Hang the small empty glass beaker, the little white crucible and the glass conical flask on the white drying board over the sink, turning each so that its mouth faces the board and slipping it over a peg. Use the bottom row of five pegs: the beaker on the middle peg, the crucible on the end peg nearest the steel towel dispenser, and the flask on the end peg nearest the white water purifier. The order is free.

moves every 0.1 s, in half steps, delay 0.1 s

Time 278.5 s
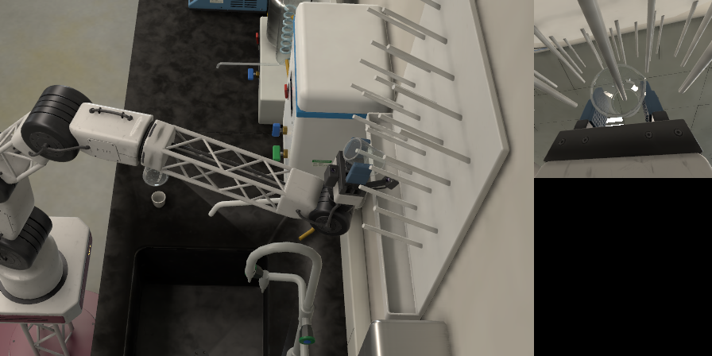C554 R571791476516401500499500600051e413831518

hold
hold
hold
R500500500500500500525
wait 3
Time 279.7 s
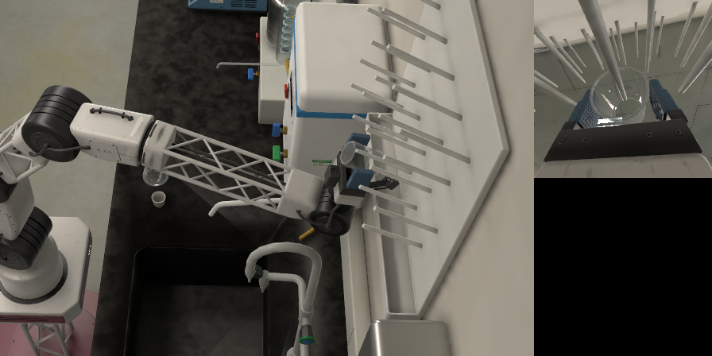C554 R571791476516401500499500600076e413832518

R464498501
R438494504
R420498509
R403502517500502502500
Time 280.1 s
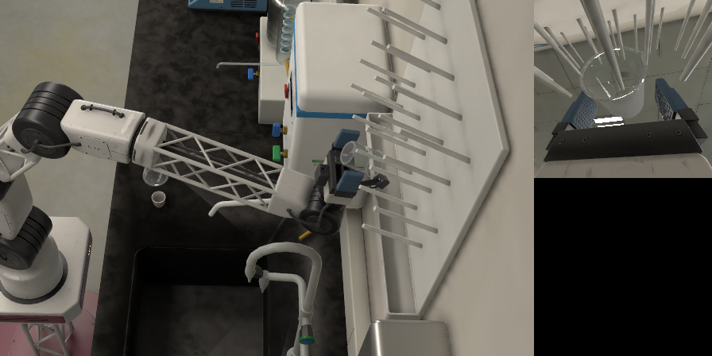C554 R564791476516401500499500600094e406830519

R400510524499506506500
R397512530495512511500
R400518536492516517500
R407526541491520521500
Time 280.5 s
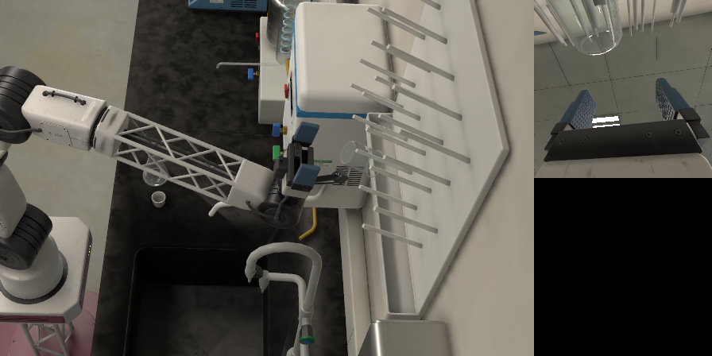C554 R543793481520402501503501600094e384825526

R411532544487522524500
R416538548483524525500
R420544551481524523500
R424550553477522521500
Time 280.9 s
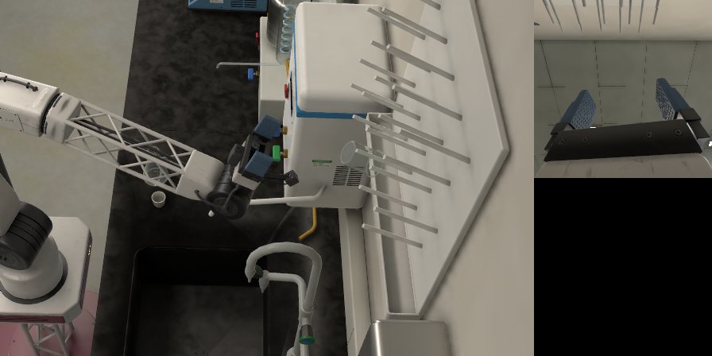C554 R522801491539408505520514597094e351823535

R429552554475520522500
R433556554475518522500
R437560555472518520500
R441564555470516518500
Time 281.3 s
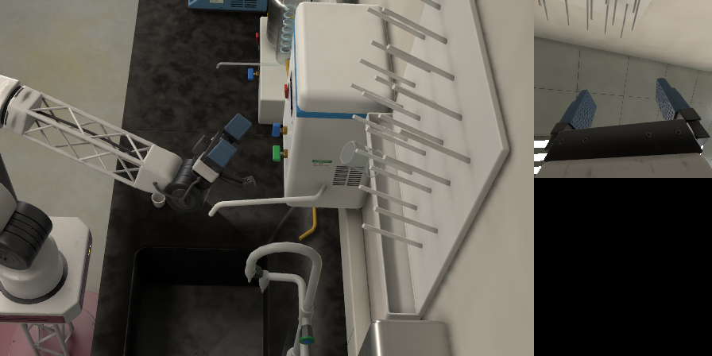C554 R508811501553416513529532590094e335825541

R445566554470514516500
R449568551468514515500
R450570551465514513500
R452572551465512513500
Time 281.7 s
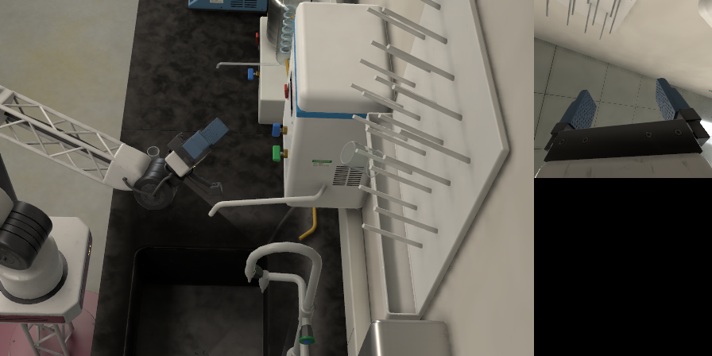C554 R496825513564427524534555576094e318829546

R456572550465510511500
R458574548463508509500
R462576548463506509500
R464576545463506507500
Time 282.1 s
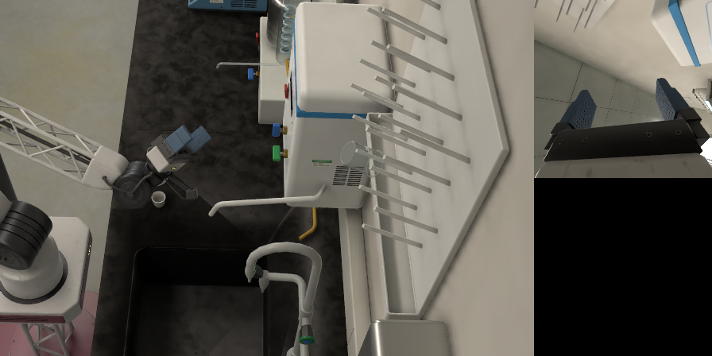C554 R487841523572440535535575557094e305833549

R464576545462504505500
R466578543460502503500
R468578543460502503500
R471578540462500501500
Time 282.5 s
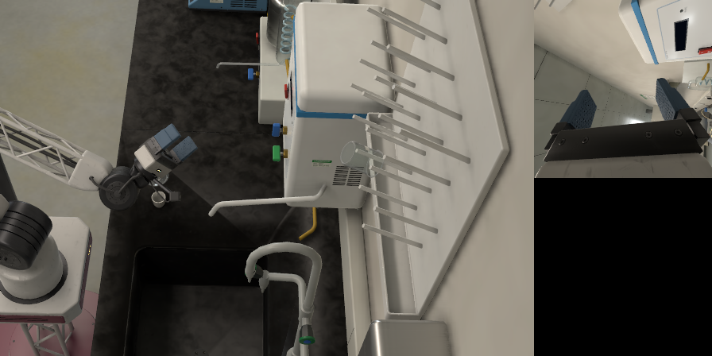C554 R479857533575454547533589532094e297838551

R471578540462498499500
R473580538462498499500
R473576538462498499500
R475578536461496497500
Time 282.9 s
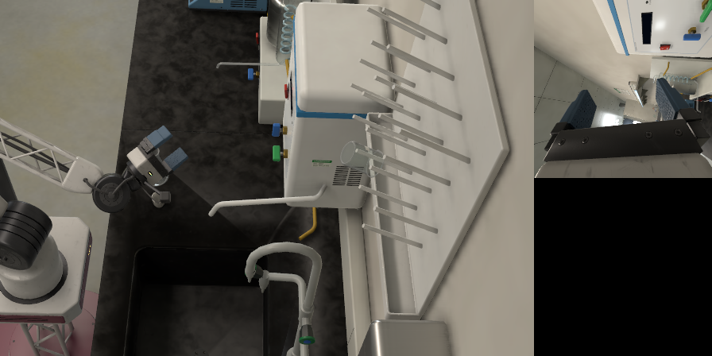C554 R472876542575471559534594503094e290841552

R476578534463494495500
R476578534463492495500
R476578532463492495500
R478578531463492493500
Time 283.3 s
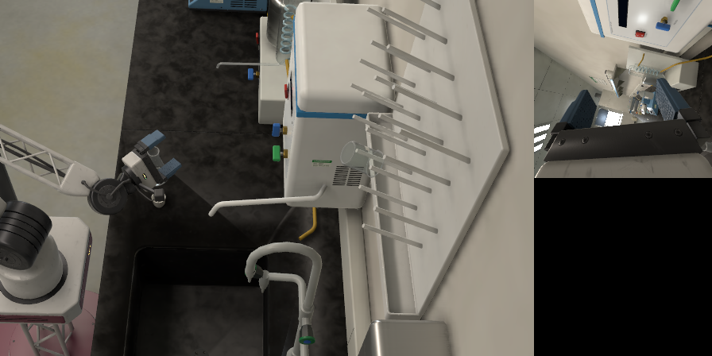C554 R467893550572486568538590479094e289844550

R480578529463490493500
R480578529465488493500
R479576527464488491500
R481576527464488491500
